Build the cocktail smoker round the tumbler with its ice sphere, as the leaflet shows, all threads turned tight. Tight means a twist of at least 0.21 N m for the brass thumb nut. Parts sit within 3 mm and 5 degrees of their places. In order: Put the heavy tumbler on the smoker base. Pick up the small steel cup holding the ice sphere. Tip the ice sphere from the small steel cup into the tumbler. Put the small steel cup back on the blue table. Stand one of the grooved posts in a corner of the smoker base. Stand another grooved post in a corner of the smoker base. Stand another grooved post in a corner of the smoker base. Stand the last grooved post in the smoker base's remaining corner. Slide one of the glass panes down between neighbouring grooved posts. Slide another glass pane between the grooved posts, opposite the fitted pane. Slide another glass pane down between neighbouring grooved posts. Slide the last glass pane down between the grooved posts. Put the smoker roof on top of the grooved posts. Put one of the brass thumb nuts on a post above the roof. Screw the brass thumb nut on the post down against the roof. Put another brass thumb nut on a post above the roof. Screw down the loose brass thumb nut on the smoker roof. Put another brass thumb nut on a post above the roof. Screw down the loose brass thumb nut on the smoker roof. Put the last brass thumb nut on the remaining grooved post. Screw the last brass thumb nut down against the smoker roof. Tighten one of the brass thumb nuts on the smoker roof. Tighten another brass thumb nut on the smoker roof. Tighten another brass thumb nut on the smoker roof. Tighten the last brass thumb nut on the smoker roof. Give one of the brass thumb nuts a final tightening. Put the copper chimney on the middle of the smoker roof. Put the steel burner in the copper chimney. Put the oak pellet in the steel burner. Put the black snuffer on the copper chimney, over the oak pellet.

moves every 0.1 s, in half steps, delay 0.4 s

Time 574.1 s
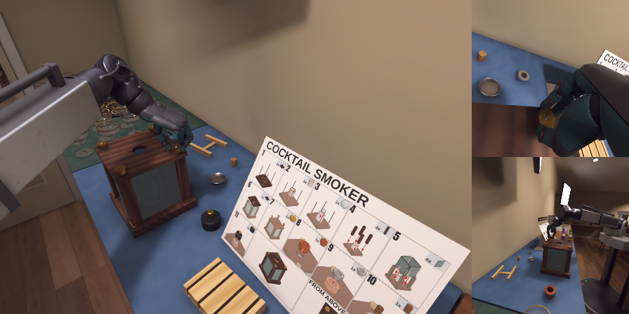C535 R460597403500600500600500507019t513529622i524563623m505564622r492529564l483531556e427548373

R504498498500504500500t512531486i497483495m501485494
hold
hold
R504498501500504500500
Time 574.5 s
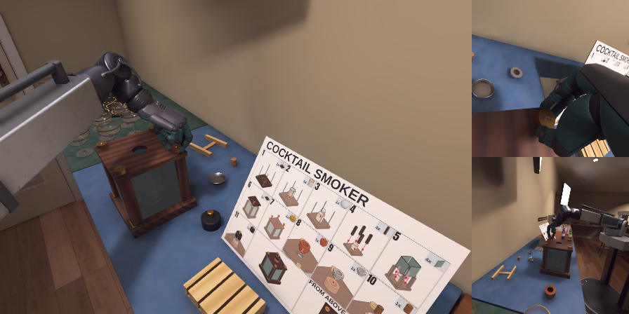C535 R460597403500600500600500496019t512529622i524563623m505564622r492529564l483531556e427548375

R503498502500510500500
R503498502500514500500
R503498502500516500500
R503498502500516500500t512532485i497482494
